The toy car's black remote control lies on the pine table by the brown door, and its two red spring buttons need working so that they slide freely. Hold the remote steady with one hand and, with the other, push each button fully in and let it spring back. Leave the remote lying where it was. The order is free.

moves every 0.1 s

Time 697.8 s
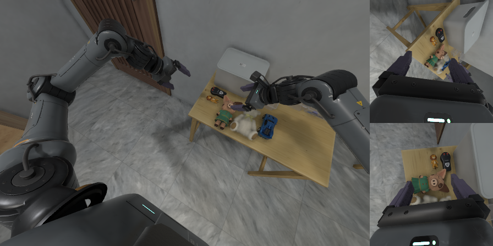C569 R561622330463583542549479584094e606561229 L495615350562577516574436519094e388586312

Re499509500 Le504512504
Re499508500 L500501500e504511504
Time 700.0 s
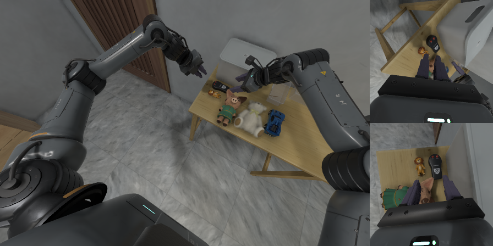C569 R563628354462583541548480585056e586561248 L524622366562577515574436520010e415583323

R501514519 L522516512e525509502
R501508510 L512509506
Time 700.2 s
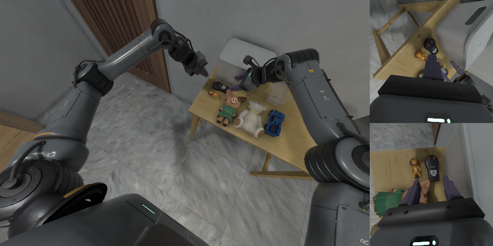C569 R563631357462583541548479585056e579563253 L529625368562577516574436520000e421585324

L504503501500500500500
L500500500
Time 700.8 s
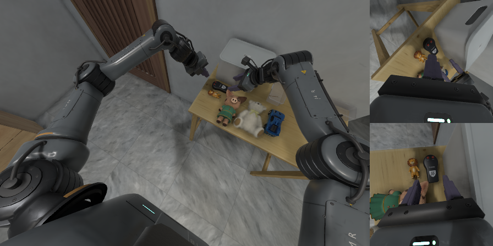C569 R562634359463583542549479585056e576564255 L529625368562577516574436520000e422585324

R491533514
R489534517500501500500e453528516
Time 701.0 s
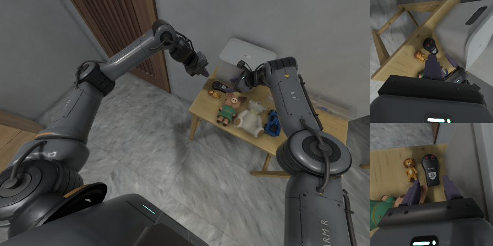C569 R560642362462583542550480585056e568569258 L529625368562577516574436520000e422585324

R489528515e460528510
R491520512
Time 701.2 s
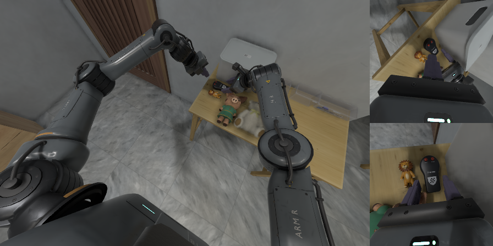C569 R558647365462583542550480585056e559575261 L529625368562577516574436520000e422585324

R495514509
R496510505
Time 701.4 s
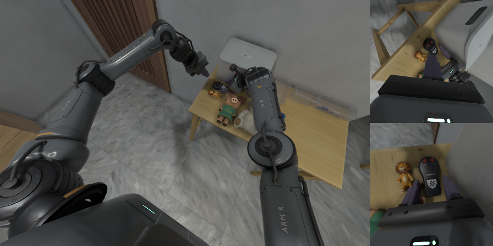C569 R557650367463583541549480585056e555580261 L529625368562577516574436520000e422585324

R498506503
hold
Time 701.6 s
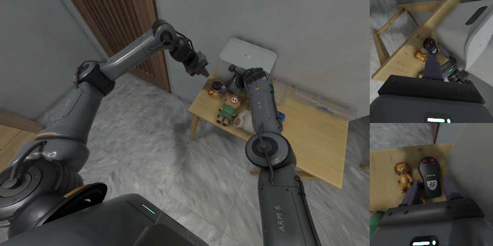C569 R556651367463583542550480584056e555581261 L529625368562577516574436520000e422585324

hold
R500499500501500500485
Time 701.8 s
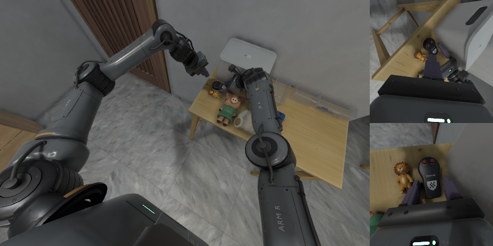C569 R556651367463583542550480584056e555582260 L529625368562577516574436520000e422585324

hold
R500500500
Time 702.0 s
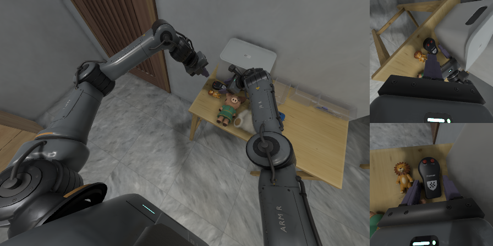C569 R556651367463583542550479584056e555581261 L529625368562577516574436520000e422585324

hold
hold
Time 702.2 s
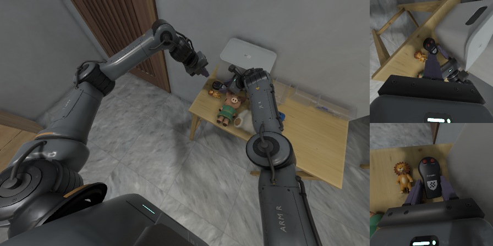C569 R556651367463583542550479584045e555581261 L529625368562577516574436520000e422585324

hold
hold
R500500500500500500496
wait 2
L508506502
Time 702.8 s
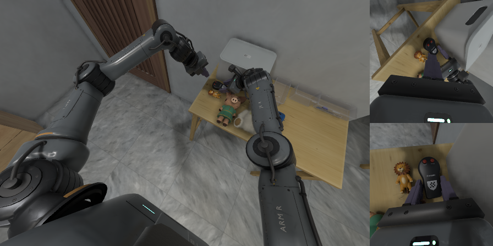C569 R556651367463583542550479584045e555581261 L529625368562577516574436520000e422585324

L516513504
L523520505
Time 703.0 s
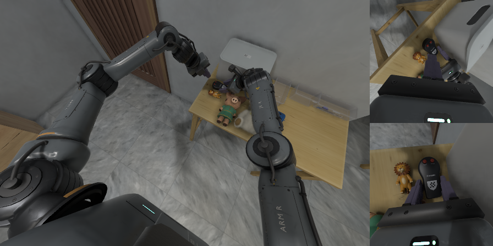C569 R556651367463583542550479584045e555581261 L532628369562577516574436520000e425586324

L526524507
L526528507
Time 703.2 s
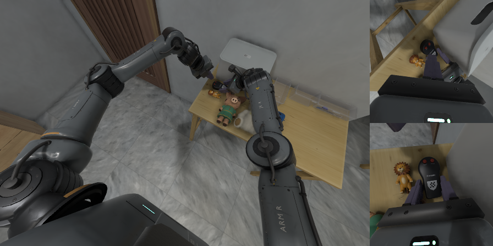C569 R556651367463583542550479584045e555581261 L538633370562577516574436520000e431587323

L523528506
L516526504
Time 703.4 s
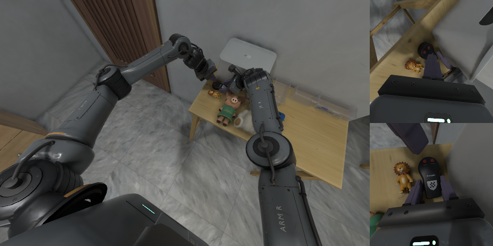C569 R556651367463583542550479584045e555581261 L543639372562577516574436520000e437589323

L509521502
L503515501
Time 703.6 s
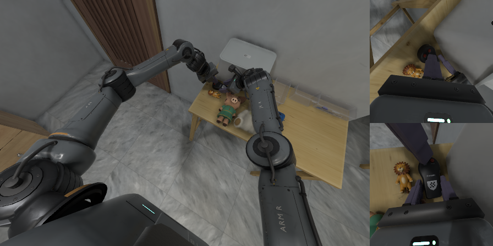C569 R556651367463583542550479584045e555581261 L546644372562577516574436520000e440591322

L500510500
L499507500
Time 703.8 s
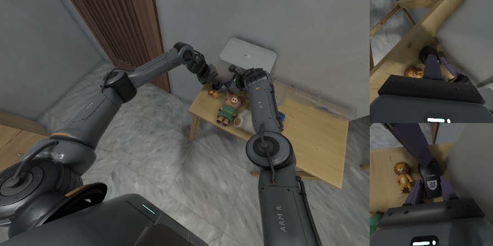C569 R556651367463583542550479584045e555581261 L546647372562577516574436520000e440592322

L499506500
L499505500
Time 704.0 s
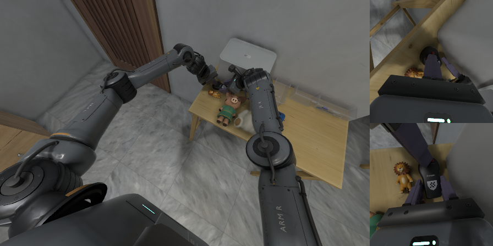C569 R556651367463583542550479584045e555581261 L546647372562577516574436520000e440592321

L499504500500500500500
hold
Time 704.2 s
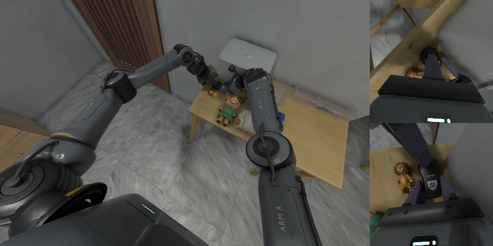C569 R556651367463583542550479584045e555581261 L546647372563576516574435519000e439593321

hold
L499498500
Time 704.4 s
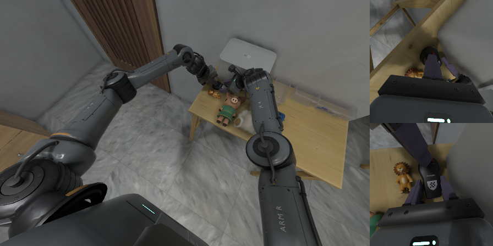C569 R556651367463583542550479584045e555581261 L546647372563576516574435519000e439593321

L500492500
L503491505
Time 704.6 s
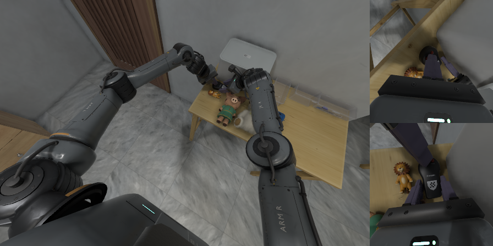C569 R556651367463582543550479584045e555581261 L546646372562576516574436520000e439592322

L506494510
L506499510
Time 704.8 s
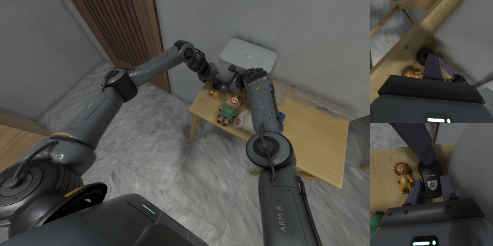C569 R556651367463582543550479584045e555581261 L547645374562577516574436520000e442590322

L504503506
L502506503
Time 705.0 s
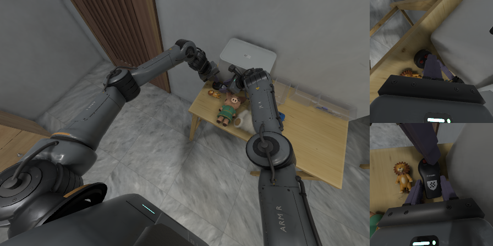C569 R556651367463583542550479584045e555581261 L548645376562577516574436520000e444590322

L500507501
L499507500
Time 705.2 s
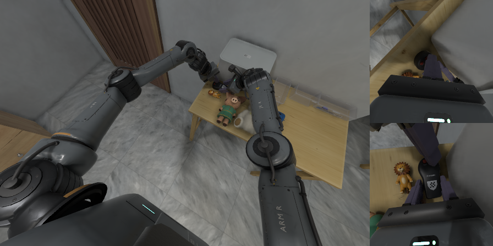C569 R556651367463582542550479584045e555581261 L548647376562577516574436519000e445590322

L499506500
L499505500
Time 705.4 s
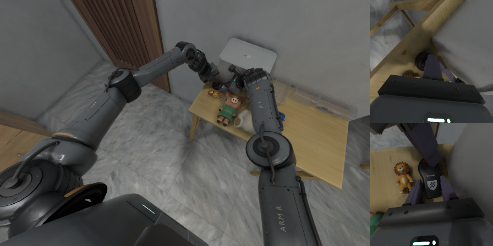C569 R556651367463583542550479584045e555581261 L548647376563576516574435519000e445591321

hold
hold
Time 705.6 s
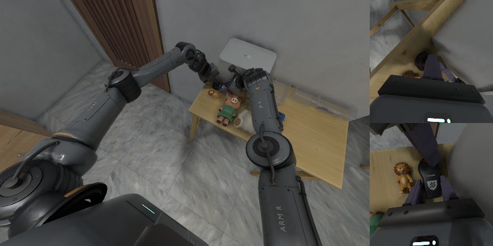C569 R556651367463583542550479584045e555581261 L548647376563576516574435519000e444591321

L499495500
L498486500
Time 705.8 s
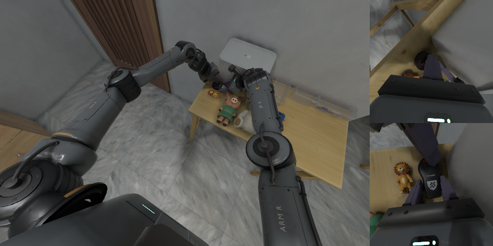C569 R556651367463582542550479584045e555581261 L548646376562576516574436520000e444590322

L494478499
R500500500499500500511 L491474497
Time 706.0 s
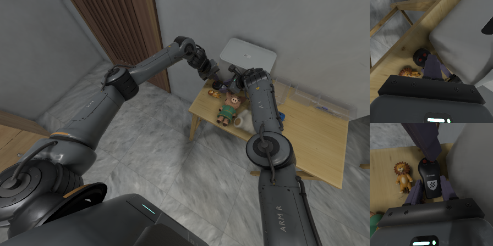C569 R556651367463583542550479584045e555581261 L546640376562576516574436520000e443589322

L486473496
L482474495500500500540
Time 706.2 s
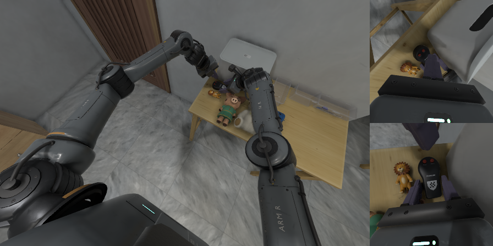C569 R556651367463583542550480584056e555581261 L543635375562576517574436519000e439587323

L479474495500500500540
L478475494500501500540
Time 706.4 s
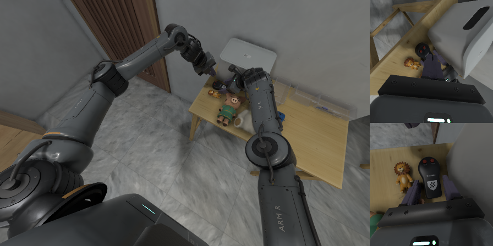C569 R556651367463583542550480584056e555582261 L538629374562576517574435519009e434586324

L479476495500501500540
R502499499 L480478495499500500540
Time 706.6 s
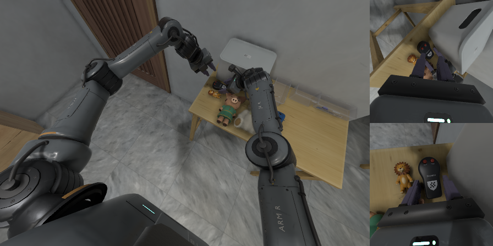C569 R556651367463583542550480584056e555582260 L533624372562576516574435519038e429584324

R506492495e518480499 L481480495499500500540
R509481489e537463495 L483483495500500500540
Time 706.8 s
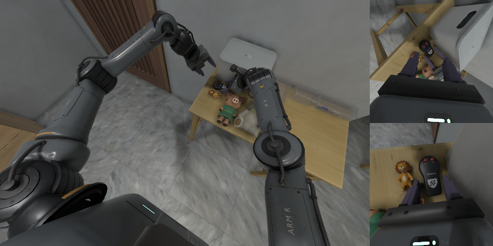C569 R558649366463583542550480584056e558578260 L529619371562576516574436519067e425583324

R512468482e553456486 L487485496500500500535
R513460475e558458477 L488487497
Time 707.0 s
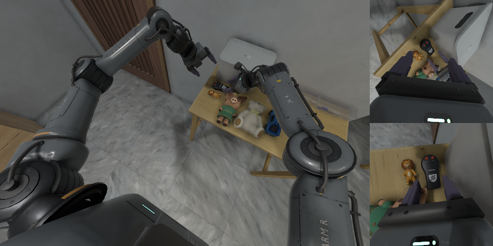C569 R560641361463583542550479584056e570569257 L526616371563576517574435519094e422581324

R510457470e555464472 L490490497
R505460468 L491492497
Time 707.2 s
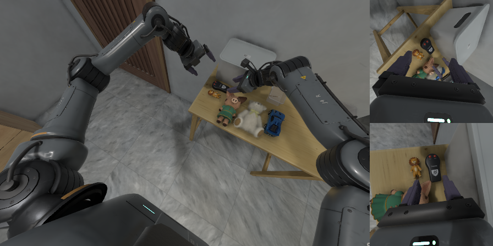C569 R562631355463583542550479584056e582560251 L524614370563576516574435519094e420581324

R500469471 L493493498
R498478476 L494495499
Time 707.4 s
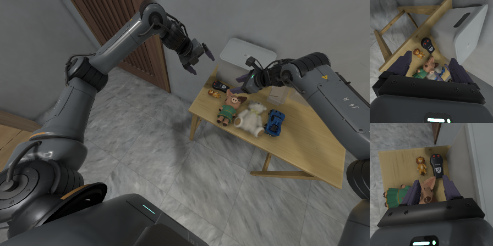C569 R562625349463583542550479584056e590555245 L523612370562576516574435519094e418580324

R498490487 L497497499
R500498496500500500500 L499499500
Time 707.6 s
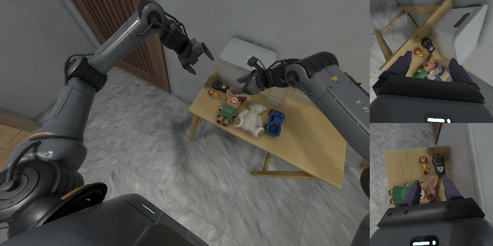C569 R562623347463583542550479584056e593553242 L522612369562576516574436519094e418580324

hold
R500500500
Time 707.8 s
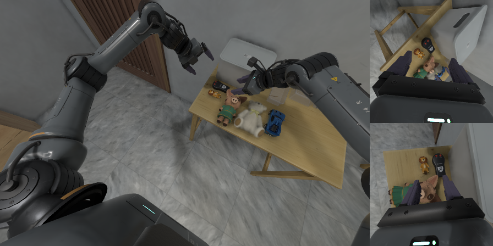C569 R562623347463583542550479584056e593553242 L522612370562576516574436519094e418580324

hold
hold
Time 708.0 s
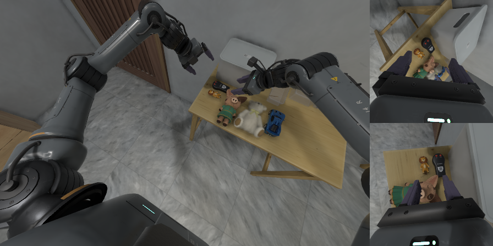C569 R562623346463583542550479584056e593553242 L522612370562576516574436519094e418580324

hold
hold
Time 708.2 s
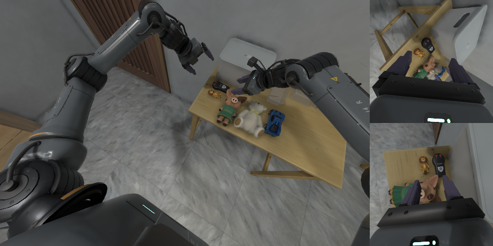C569 R562623347463583542550479584056e593553242 L522612370562576516574436519094e418580324

hold
hold
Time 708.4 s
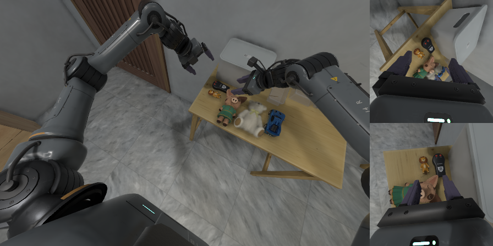C569 R562623347463583542550479584056e593553242 L522612370562576516574436519094e418580324

done
